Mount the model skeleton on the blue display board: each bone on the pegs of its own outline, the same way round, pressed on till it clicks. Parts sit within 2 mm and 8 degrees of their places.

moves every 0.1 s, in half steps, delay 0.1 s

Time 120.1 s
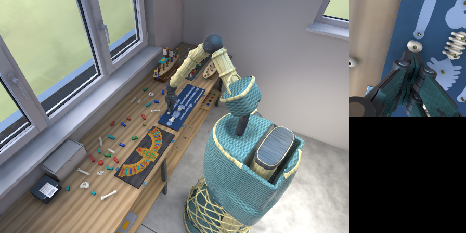C547 R495830575498600500589502455000e556672550

R498482499
R489456502501498496500e514480486
R472440507501496498540
R445452518500494500540
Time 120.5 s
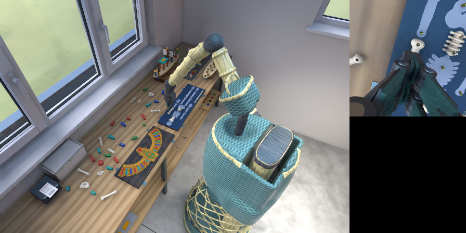C547 R493824575500600500590500456000e557669548

R420472529500492500540
R406488530500492500539e464536517
R406496532500492500500e458546521
R406500532500492500500e455550520
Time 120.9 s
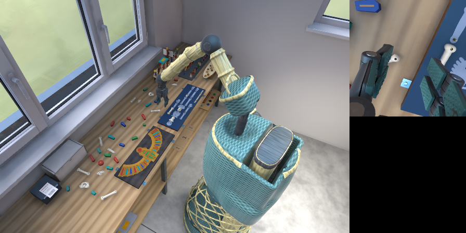C547 R476819581500600500592500461060e554672550

R405500534502492501500
R404500532501492503500
R404500532501492503500
R406500532499492502500
